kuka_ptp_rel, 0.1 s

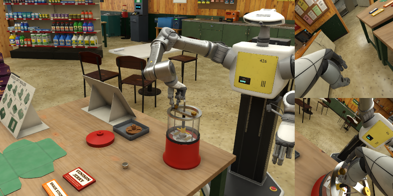R joints 101 52 -112 71 -41 101 31, 580 -224 293, 0 0 -100, -100 7 0, 13, tips 15 30 134, 18 70 135, 7 48 68, -11 47 60. L joints 82 76 -101 131 39 -64 101, 600 275 204, 0 0 -100, -99 -17 0, 30, tips 15 -27 134, 25 -73 135, 7 -74 135, -11 -44 71. Torso joints 681. Base. Camera 1568 411 794, -72 -59 -37, -64 77 0

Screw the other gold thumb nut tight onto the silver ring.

R: GRIP(18.1)
R: SET_thumb({thumb_x -0.5, thumb_y -3.6, thumb_z 0.4})
R: SET_index({index_x 0.0, index_y 3.3, index_z 0.0})
R: SET_middle({middle_x 0.0, middle_y -0.3, middle_z 1.3})
R: SET_ring({ring_x 0.0, ring_y -1.0, ring_z 1.5})
L: GRIP(30.4)
